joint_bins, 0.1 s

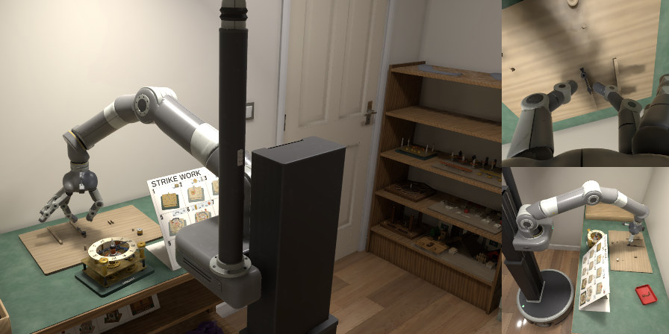R joints -7 63 11 59 -27 67 -70, 764 176 90, 2 5 -100, 36 93 6, 27, tips 0 -26 176, 30 125 157, 0 24 178, -30 125 157. Torso joints 850. Base. Camera -746 699 842, 71 -61 -35, -65 -76 3

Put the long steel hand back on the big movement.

128 130 128 128 128 126 129 45 128 128 128 128 128 128 128 128 128 128 128 128 128 128 128 128
